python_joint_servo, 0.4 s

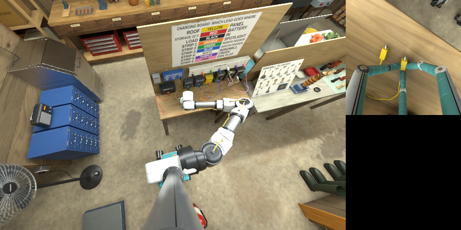R joints 81 60 -106 126 56 -69 -17, 529 -237 17, 27 0 -96, -2 100 -1, 11, tips 0 -13 198, 11 7 198, -9 4 198. Torso joints 426. Base. Camera 38 -23 1046, 37 -9 -93, -24 -97 0
arm.servo_j([1.416, 1.045, -1.848, 2.197, 0.969, -1.206, -0.296])
arm.gripper.move(0.011)
arm.move_thumb(0.000, -0.013, 0.198)
arm.move_index(0.011, 0.007, 0.198)
arm.move_middle(-0.009, 0.004, 0.198)
torso.move(0.426)
base.move(0.000, 0.000, 0.000)

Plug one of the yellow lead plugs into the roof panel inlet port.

arm.servo_j([1.396, 0.941, -1.831, 2.257, 0.962, -1.299, -0.114])
arm.gripper.move(0.000)
arm.move_thumb(0.000, -0.008, 0.197)
arm.move_index(0.005, 0.001, 0.196)
arm.move_middle(-0.006, 0.002, 0.197)
